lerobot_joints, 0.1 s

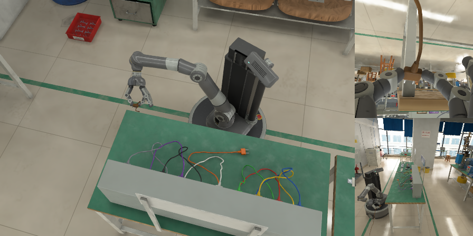R joints 84 27 26 63 -102 -117 38, 463 -429 703, 64 43 -64, -56 83 1, 30, tips 0 -29 175, 30 94 176, 0 24 177, -30 100 175. Torso joints 112. Base. Camera 1091 554 2471, -35 -35 -87, -64 77 -5
{"j1.pos": 83.6, "j2.pos": 26.9, "j3.pos": 25.8, "j4.pos": 63.5, "j5.pos": -101.8, "j6.pos": -116.6, "j7.pos": 38.0, "grip.pos": 19, "thumb_x.pos": 0.0, "thumb_y.pos": -29.2, "thumb_z.pos": 175.2, "index_x.pos": 30.3, "index_y.pos": 94.2, "index_z.pos": 176.2, "middle_x.pos": 0.0, "middle_y.pos": 23.6, "middle_z.pos": 177.3, "ring_x.pos": -30.3, "ring_y.pos": 100.0, "ring_z.pos": 174.6, "t1.pos": 112.3, "forward.pos": 0.0, "left.pos": 0.0, "turn_left.pos": 0.0}

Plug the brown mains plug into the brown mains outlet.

{"j1.pos": 84.3, "j2.pos": 26.7, "j3.pos": 27.0, "j4.pos": 61.5, "j5.pos": -99.3, "j6.pos": -119.5, "j7.pos": 41.3, "grip.pos": 10, "thumb_x.pos": 0.0, "thumb_y.pos": 8.0, "thumb_z.pos": 157.5, "index_x.pos": 30.3, "index_y.pos": 94.2, "index_z.pos": 176.5, "middle_x.pos": 0.0, "middle_y.pos": -28.6, "middle_z.pos": 145.4, "ring_x.pos": -30.3, "ring_y.pos": 99.7, "ring_z.pos": 174.7, "t1.pos": 112.3, "forward.pos": 0.1, "left.pos": 0.0, "turn_left.pos": 0.0}
